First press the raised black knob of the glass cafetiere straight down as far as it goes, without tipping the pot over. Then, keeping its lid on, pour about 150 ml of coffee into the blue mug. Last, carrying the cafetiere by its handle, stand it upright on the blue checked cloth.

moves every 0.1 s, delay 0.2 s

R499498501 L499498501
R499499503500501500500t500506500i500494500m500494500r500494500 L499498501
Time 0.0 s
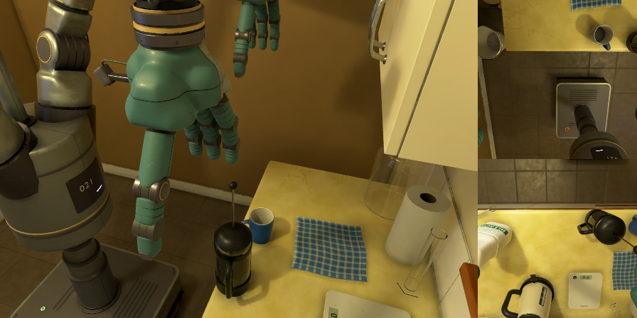C536 R484584351500600501531499595202t500381732i537616735m500616735r463616735e375486374 L513574483500600500469500405201t500620732i537383734m500383734r463383734e412478531

R501500506500504500500t500511500i500489500m500489500r500489500
R503502512500508500500t500511500i500489500m500489500r500489500
R507503518500512500500t500509499i500489499m500489499r500489499
R509504524499515500500t500507499i500489499m500489499r500489499
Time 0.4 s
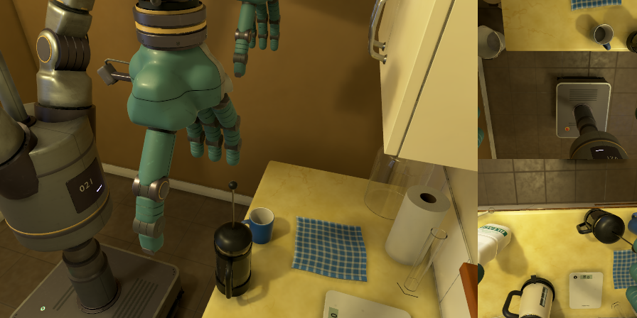C536 R485584352500600501534499594190t500389733i537608735m500608735r463608735e375486374 L513574483500600500469500405201t500620732i537383734m500383734r463383734e412478531

R510504527499517500500t500506500i500489500m500489500r500489500
R510505528500518500500t500507500i500489500m500489500r500489500
R510506527500518499500t500508500i500494500m500494500r500494500
R510508527500517499500t500508500i500495500m500495500r500495500
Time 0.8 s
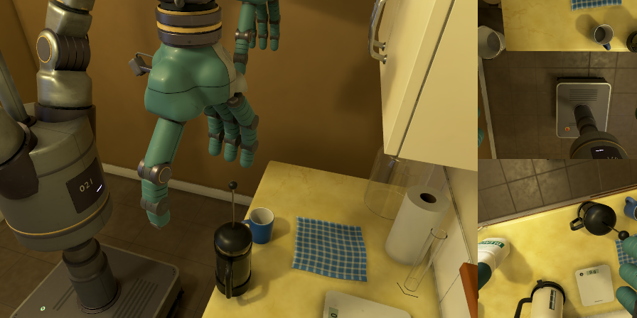C536 R489587362500600500555500584168t500398732i537594734m500594734r463594734e378486378 L513574483500600500469500405201t500620732i537383734m500383734r463383734e412478531

R510508527500517500500t500508500i500498500m500498500r500498500
R511508527501518500500t500501500i500496500m500496500r500496500
R511509527501518499500i500499500m500499500r500499500
R510512527500517499500t500501500
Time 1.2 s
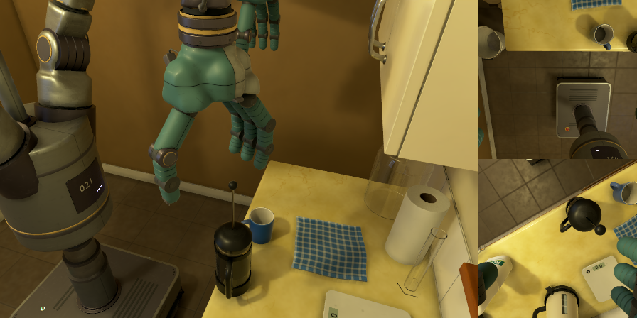C536 R494591373499600499575501566154t500407732i537588734m500588734r463588734e383486383 L513574483500600500469500405201t500620732i537383734m500383734r463383734e412478531

R509513526500517499500t500508501i500497501m500497501r500497501
R508518523500517499500t500504499i500501500m500501500r500501500 L498498500
R507523520501517499500
R506530517501517499500t500499499
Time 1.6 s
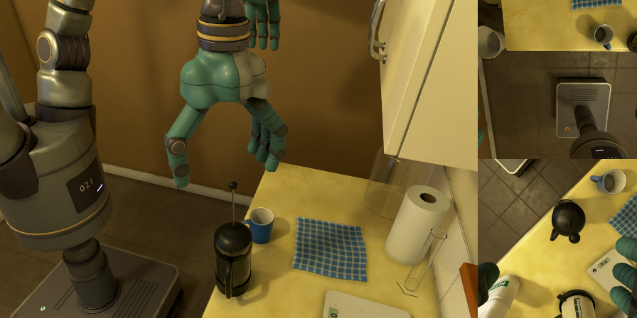C536 R498596384500600499590501544149t500409733i537586735m500586735r463586735e388487388 L513574484500600500469500405201t500620732i537383734m500383734r463383734e412478531

R504537513501517499500
R502544510501517499500
R500550506500516499500
R499552502500515499500
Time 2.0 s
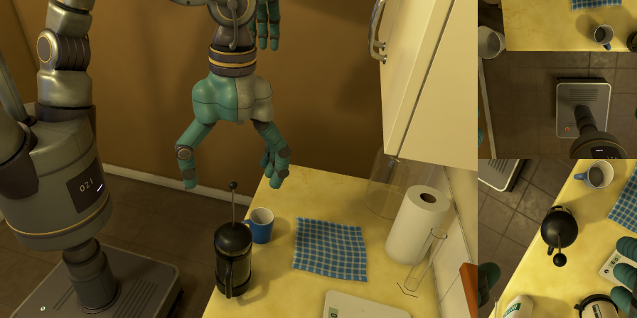C536 R501610390500600500598501519150t500409732i537588734m500588734r463588734e394489391 L513574484500600500469500405201t500620732i537383734m500383734r463383734e412478531

R498553500501514499500
R498548499501512499500
R498541499500510498500
R498529499500508498500
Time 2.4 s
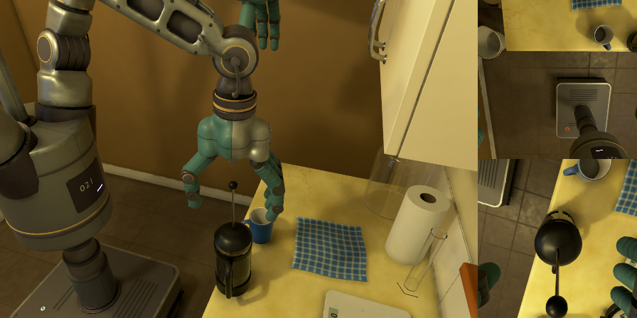C536 R502633392499600500600501497150t500409732i537588734m500588734r463588734e401494393 L513574484500600500469500405201t500620732i537383734m500383734r463383734e411478531

R498517499500505499500
R498508499500502499500
hold
R498499500500500499500
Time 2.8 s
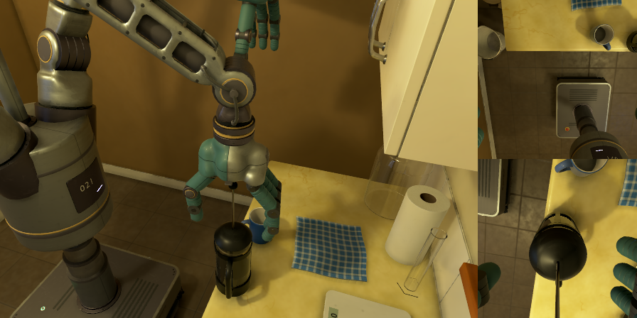C536 R502644392499600500599501486150t500409732i537588734m500588734r463588734e406498394 L513574484500600500469500405201t500620732i537383734m500383734r463383734e411478531

hold
hold
R499498499
hold
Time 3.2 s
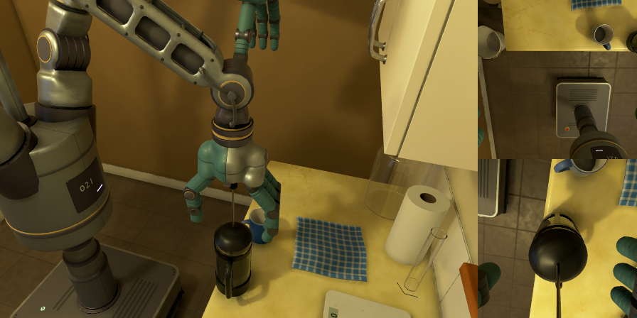C536 R502645392500600500599500486150t500409732i537588734m500588734r463588734e406498394 L513574484500600500469500405201t500620732i537383734m500383734r463383734e411478531

R498497499
R498496499
hold
hold
hold
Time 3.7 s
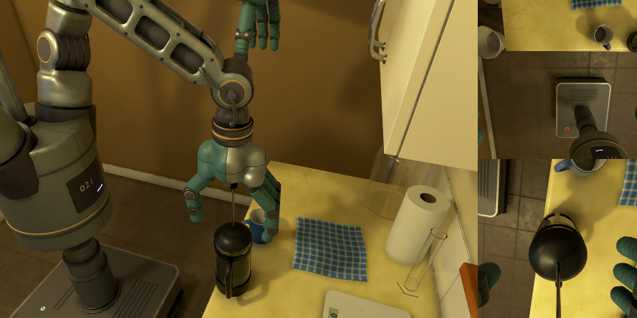C536 R502644391500600500599500486150t500409732i537588734m500588734r463588734e406498394 L513574484500600500469500405201t500620732i537383734m500383734r463383734e412478531

R498504499
R497510499
R496516499
R497518499
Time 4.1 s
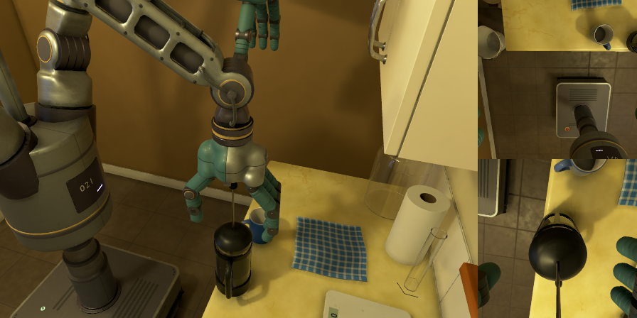C536 R502644391500600500599500486150t500409732i537588734m500588734r463588734e406498394 L513574484500600500469500405201t500620732i537383734m500383734r463383734e412478531

R497519499
R497519500
R498521500
R498521500
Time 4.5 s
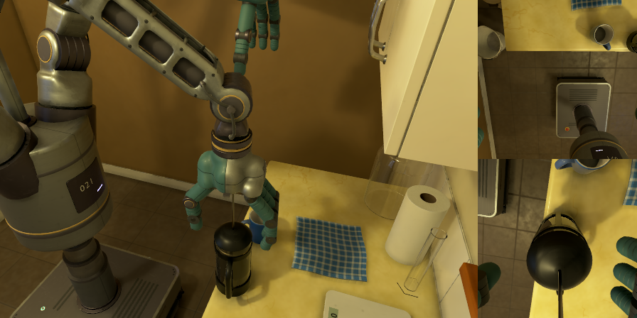C536 R501652391500600500599500486150t500409732i537588734m500588734r463588734e409501394 L513574484500600500469500405201t500620732i537383734m500383734r463383734e411478531

R498521500
R498521500
R498521499
R498521500
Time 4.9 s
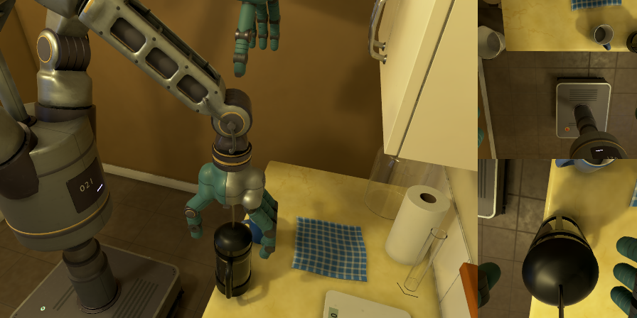C536 R501660391500600500599500486150t500409732i537588734m500588734r463588734e413505394 L513574484500600500469500405201t500620732i537383734m500383734r463383734e411478531

R498521500
R498521500
R498521500
R498521500
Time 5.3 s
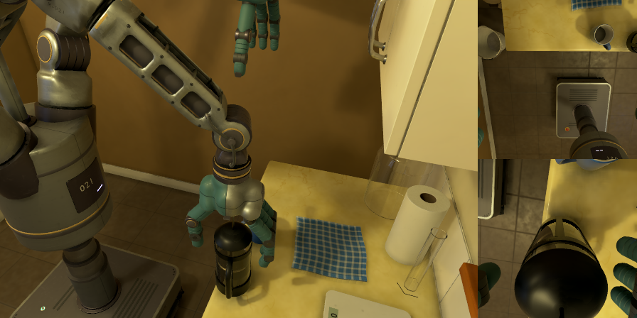C536 R501669391499600500599501486150t500409732i537588734m500588734r463588734e416509393 L513574484500600500469500405201t500620732i537383734m500383734r463383734e411478531

R498520499
R498520499
R498518500
R498515500
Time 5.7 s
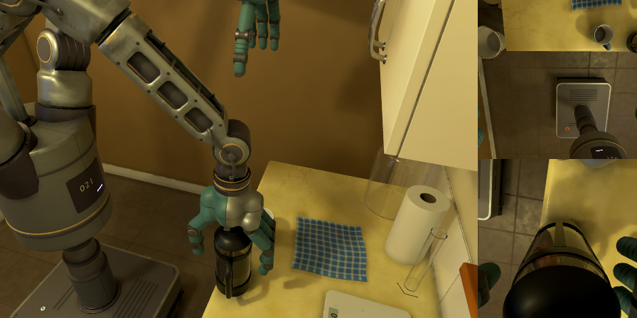C536 R501677391500600500599500486150t500409732i537588734m500588734r463588734e420513393 L513574484500600500469500405201t500620732i537383734m500383734r463383734e411478531

R498512500
R498510500
R499508500
R498508500
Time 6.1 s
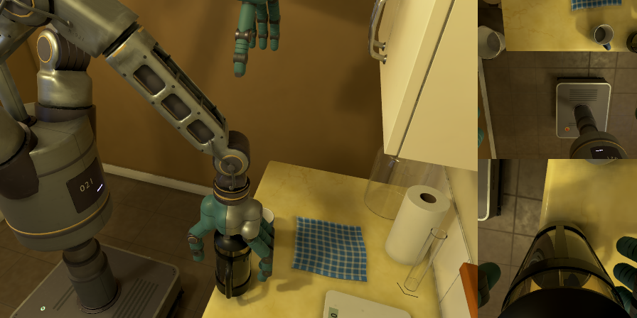C536 R501684391500600500599500486150t500409732i537588734m500588734r463588734e423517393 L513574484500600500469500405201t500620732i537383734m500383734r463383734e411478531

R498509500
hold
hold
R497503500t500507500i500494500m500494500r500494500
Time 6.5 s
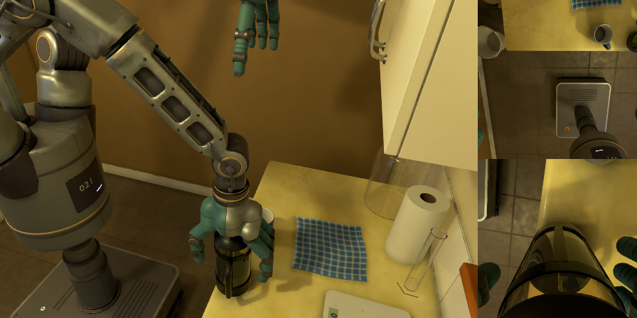C536 R501685391501600500599499486150t500409732i537588734m500588734r463588734e423517393 L513574484500600500469500405201t500620732i537383734m500383734r463383734e412478531

R497496500t500513500i500488500m500488500r500489500
R497487500i500488500m500488500r500488500
R498476500t500508500i500488500m500488500r500488500
R499468500t500504500i500495500m500495500r500495500
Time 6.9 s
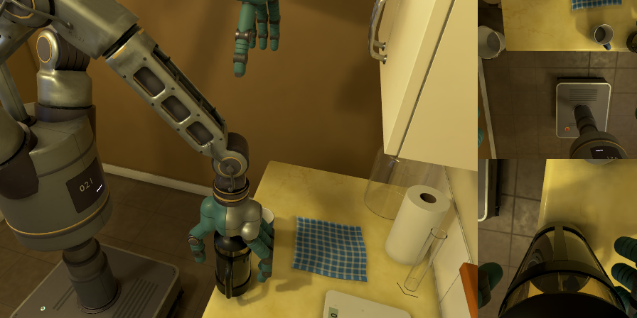C536 R501684391500600500599500486140t500415732i537582734m500582734r463583734e423517393 L513574484500600500469500405201t500620732i537383734m500383734r463383734e412478531

R499468500t500504500i500496500m500496500r500496500
R499470499t500496500
R500471499t500503500i500494500m500494500r500494500
R501471500i500499500m500499500r500499500
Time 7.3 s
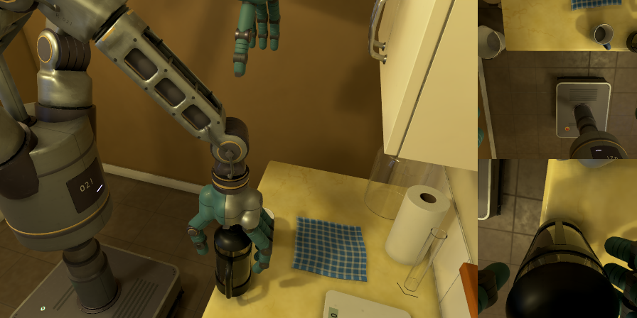C536 R501674391501600500599499486122t500422732i537573734m500573734r463573734e418510393 L513574484500600500469500405201t500620732i537383734m500383734r463383734e411478531

R500472500t500505500i500498500m500498500r500498500
R500476500t500511500i500496500m500496500r500496500
R499482499t500502500i500501500m500501500r500501500
R499490499i500502500m500502500
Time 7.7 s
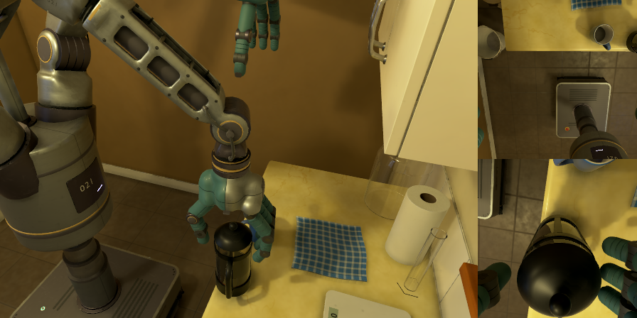C536 R501662391501600500599499486117t500424732i537569734m500569734r463570734e413505394 L513574483500600500469500405201t500620732i537383734m500383734r463383734e412478531

R499496499
hold
hold
hold
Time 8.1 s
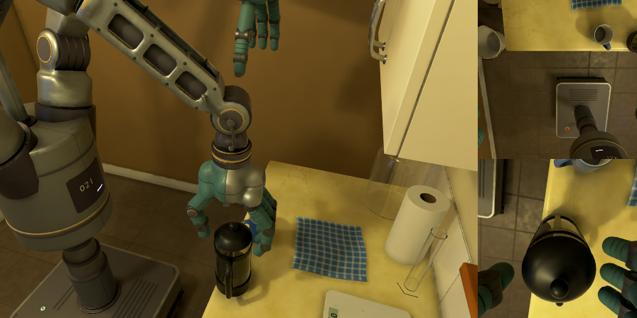C536 R501658391500600500599500486114t500427732i537570734m500570734r463570734e411503394 L513574484500600500469500405201t500620732i537383734m500383734r463383734e412478531

hold
hold
R498499500
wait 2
R499498500
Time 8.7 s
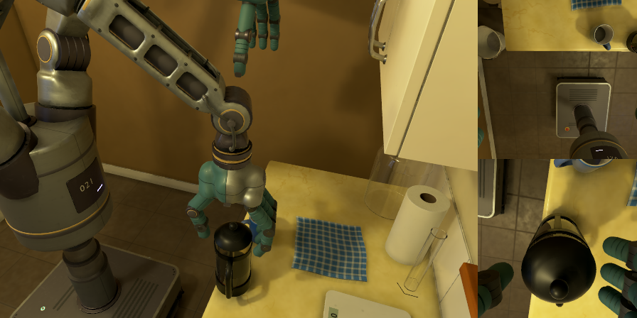C536 R501658391500600500599500486115t500427732i537570734m500570734r463570734e412503394 L513574484500600500469500405201t500620732i537383734m500383734r463383734e411478531

hold
Rt500505500i500495500m500495500r500495500
hold
R498499500t500505500i500495500m500495500r500495500
Rt500505500i500495500m500495500r500495500
Rt500505500i500495500m500495500r500495500
Rt500505500i500495500m500495500r500495500
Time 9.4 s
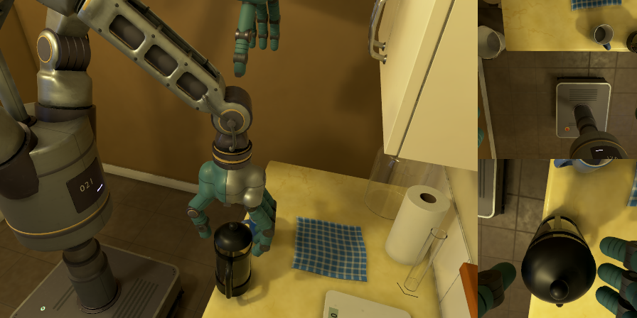C536 R501658391500600500599500486107t500431732i537566734m500566734r463566734e412503394 L513574484500600500469500405201t500620732i537383734m500383734r463383734e411478531

Rt500505500i500495500m500499500r500495500
Rt500505500i500495500r500495500
Rt500505500i500495500m500501500r500495500
Rt500505500i500495500r500495500
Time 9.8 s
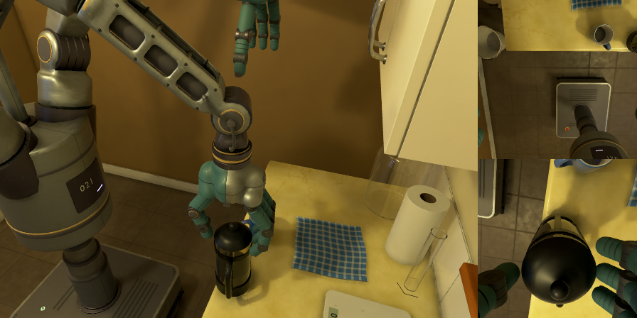C536 R501658391500600500599500486099t500436732i537560734m500562734r463560734e412503394 L513574484500600500469500405201t500620732i537383734m500383734r463383734e411478531

Rt500505500i500495500r500495500
Rt500499500i500495500r500495500
Rt500499500i500495500r500495500
Ri500495500r500495500
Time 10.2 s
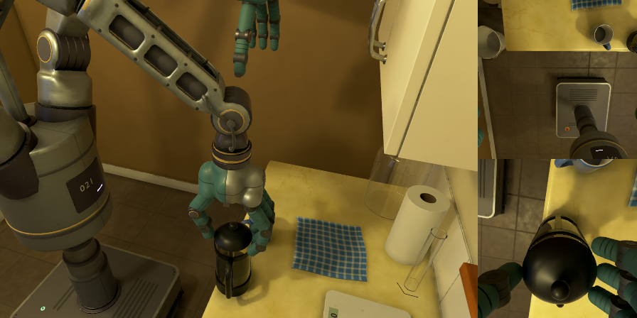C536 R501658391500600500599500486096t500440732i537555734m500564734r463555734e412503394 L513574484500600500469500405201t500620732i537383734m500383734r463383734e411478531

Ri500495500r500495500
Ri500501500r500495500
Rt500504500i500499500m500498500r500499500
Rt500511499i500495499m500494500r500496499
Rt500518497i500490498m500491499r500493498
Rt500519496i500489498m500490499r500490498
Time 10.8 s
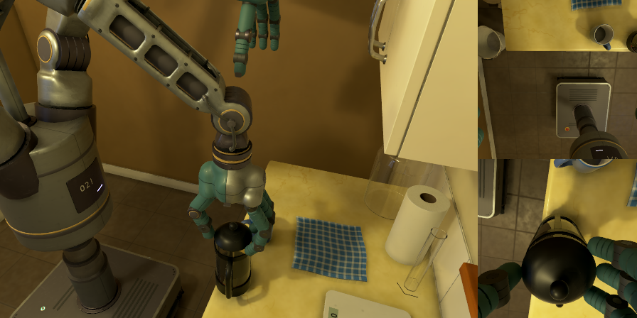C536 R501658391500600500599500486097t500439732i537551735m500564735r463549735e412503394 L513574484500600500469500405201t500620732i537383734m500383734r463383734e411478531

Rt500520496i500488498m500489499r500489498
R499499499
hold
hold
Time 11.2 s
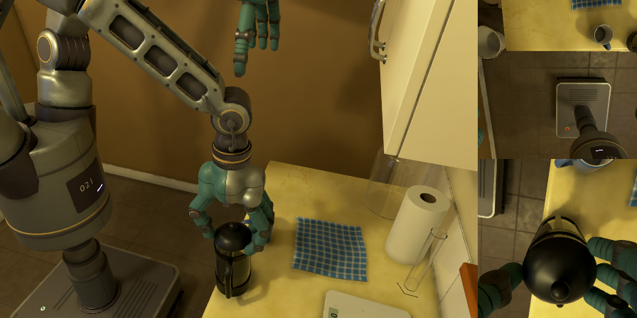C536 R501658391500600500599500486092t500442732i537549734m500562734r463549734e412503394 L513574484500600500469500405201t500620732i537383734m500383734r463383734e411478531

hold
hold
hold
hold
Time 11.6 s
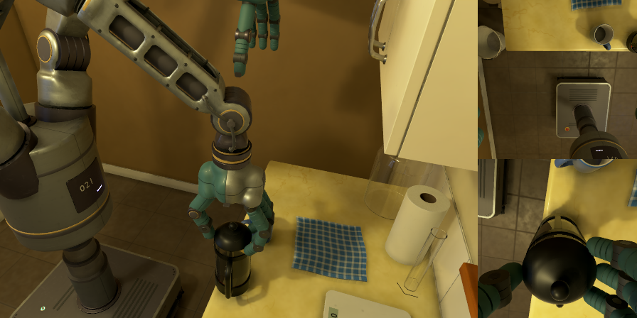C536 R501658391500600500599500486092t500442732i537549734m500562734r463548734e412504394 L513574484500600500469500405201t500620732i537383734m500383734r463383734e412478531

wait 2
R500498500
hold
R499497499
R499496499
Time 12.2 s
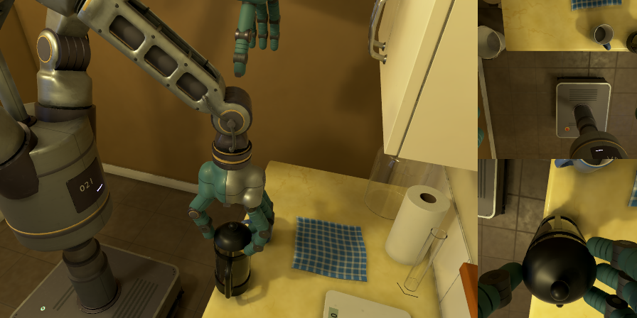C536 R501658391500600500599500486092t500442732i537549734m500561734r463548734e412504394 L513574484500600500469500405201t500620732i537383734m500383734r463383734e412478531

hold
hold
hold
R499495500
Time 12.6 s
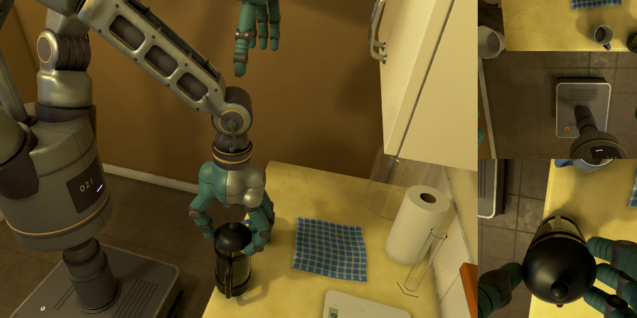C536 R501658391500600500599500486092t500442732i537549734m500561734r463548734e412504394 L513574484500600500469500405201t500620732i537383734m500383734r463383734e411478531

hold
hold
R498494500
hold
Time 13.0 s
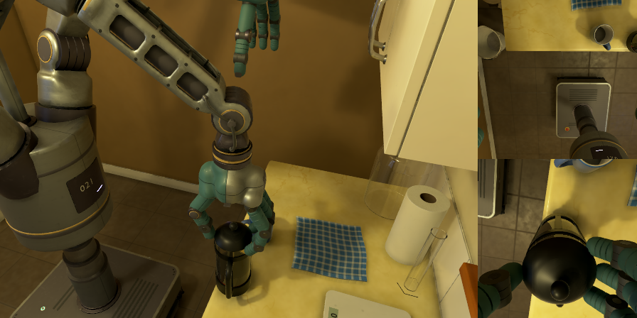C536 R501658391500600500599500486092t500442732i537549734m500562734r463548734e412503394 L513574484500600500469500405201t500620732i537383734m500383734r463383734e411478531

hold
hold
R499496500
hold
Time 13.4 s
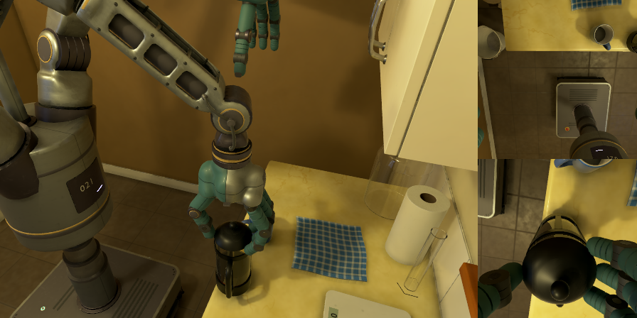C536 R501658391500600500599500486092t500442732i537549734m500562734r463548734e411503394 L513574484500600500469500405201t500620732i537383734m500383734r463383734e411478531

hold
hold
R498497500
R499498500
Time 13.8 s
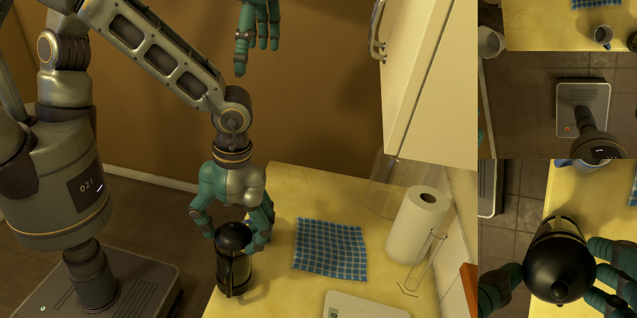C536 R501658391500600500599500486092t500442732i537549734m500562734r463548734e411503394 L513574484500600500469500405201t500620732i537383734m500383734r463383734e411478531

R499499500
R499498500
R498499499
R498499499
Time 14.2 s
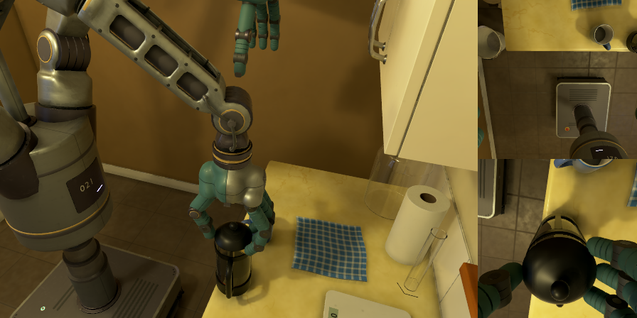C536 R502658391500600500599500486092t500442732i537549734m500562734r463548734e412504394 L513574484500600500469500405201t500620732i537383734m500383734r463383734e411478531

hold
hold
Rt500510498i500495499m500495499r500495499
Rt500499500i500499500m500499500r500499500
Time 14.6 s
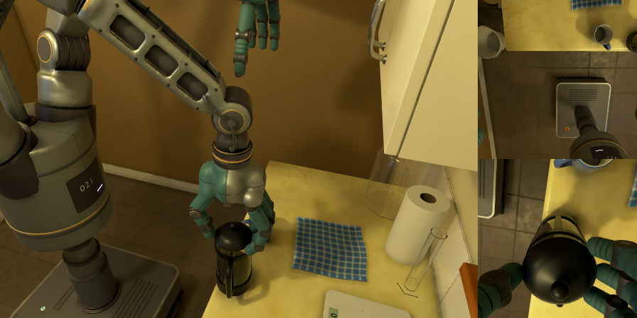C536 R502658391500600500599500486092t500442732i537549734m500562734r463548734e412504394 L513574484500600500469500405201t500620732i537383734m500383734r463383734e411478531

Ri500501500m500501500r500501500
Rt500499500i500502500m500502500r500502500
Rt500499500i500503500m500503500r500503500
Rt500498500i500503500m500503500r500503500
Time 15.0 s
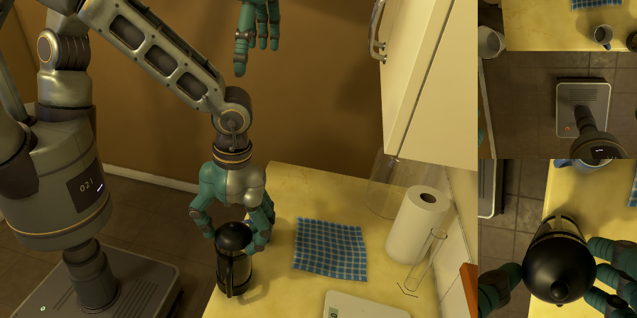C536 R502658391500600500599500486095t500440732i537550734m500562734r463549734e412503394 L513574484500600500469500405201t500620732i537383734m500383734r463383734e412478531

Rt500492500i500513500m500508500r500512500
Rt500494500i500515500r500513500
Ri500514500m500505500
Ri500504500m500500501
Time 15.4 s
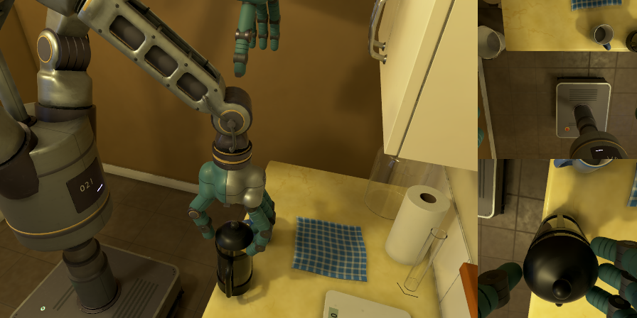C536 R501658391500600500599500486101t500437732i537556735m500567734r463554734e412504394 L513574484500600500469500405201t500620732i537383734m500383734r463383734e412478531

Ri500498500m500497500
Rm500496500
Rm500495500
Rm500495500
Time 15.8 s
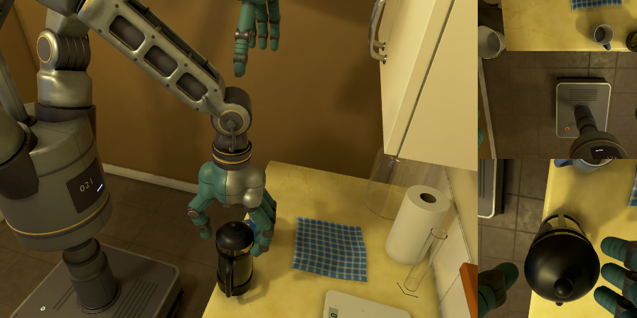C536 R501658391500600500599500486109t500434732i537567735m500570735r463564734e412504394 L513574484500600500469500405201t500620732i537383734m500383734r463383734e411478531

R499497500
R499496500
R498495500
R498495500
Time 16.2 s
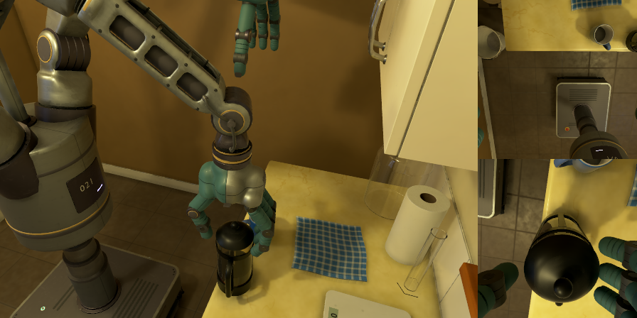C536 R501658391500600500599500486104t500434732i537565735m500566735r463564734e412504394 L513574484500600500469500405201t500620732i537383734m500383734r463383734e411478531

Rm500497500
hold
hold
R499499500t500503500i500497500m500499500r500497500
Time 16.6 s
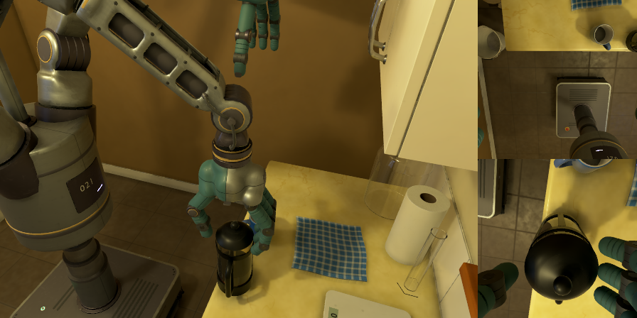C536 R501657391500600500599500486104t500434732i537565735m500566735r463564734e411503394 L513574484500600500469500405201t500620732i537383734m500383734r463383734e411478531

R500499500t500505500i500495500m500500499r500495500
R501499501i500495500m500500499
Rt500505500i500495500m500501500r500495500
Rt500505500i500495500m500500501r500495500
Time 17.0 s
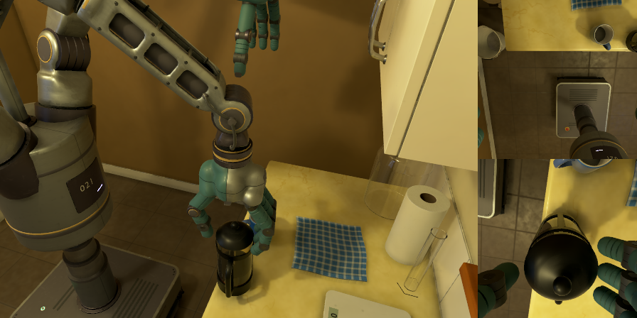C536 R502657391500600500599500486102t500435732i537563735m500566735r463562734e411503394 L513574484500600500469500405201t500620732i537383734m500383734r463383734e411478531

Rt500505500i500495500r500495500
Rt500505500i500495500r500495500
Rt500499500i500495500r500495500
Rt500499500i500495500r500495500
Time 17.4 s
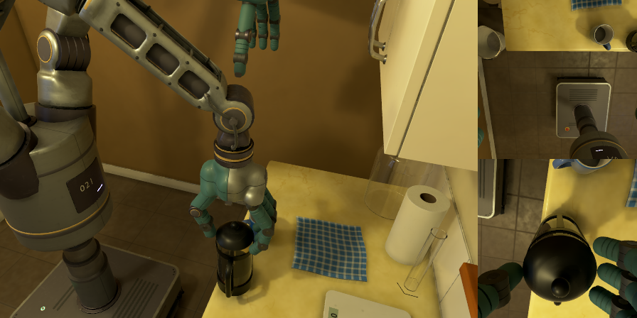C536 R502657391500600500599500486097t500440732i537557735m500566735r463556734e412504394 L513574484500600500469500405201t500620732i537383734m500383734r463383734e411478531

Ri500495500r500495500
Ri500500499r500495500
Ri500501500r500495500
Ri500499500r500499500
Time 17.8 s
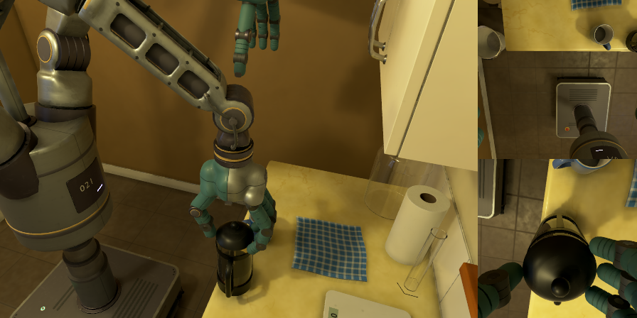C536 R502657391500600500599500486098t500440732i537552735m500565735r463550735e412504394 L513574484500600500469500405201t500620732i537383734m500383734r463383734e411478531

R499498500t500505500i500497500m500498500r500498500
Rt500509499i500494499m500495499r500496499
R499497500t500513498i500493499m500494499r500494499
hold
R499496500t500513498i500492499m500495500r500493499
R499495500
Rr500493499
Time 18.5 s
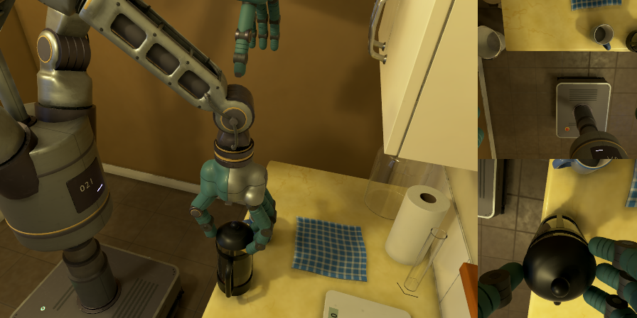C536 R502657391500600500599500486093t500442732i537551734m500563734r463548735e412504394 L513574484500600500469500405201t500620732i537383734m500383734r463383734e411478531

Ri500493499
hold
hold
hold
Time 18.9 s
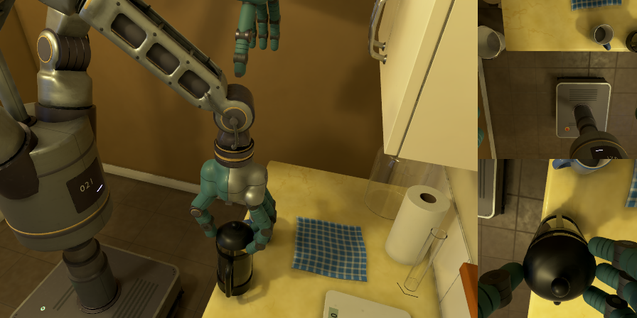C536 R502657391500600500599500486093t500442732i537551734m500563735r463548735e412503394 L513574484500600500469500405201t500620732i537383734m500383734r463383734e411478531

hold
R498496499
R498496499
hold
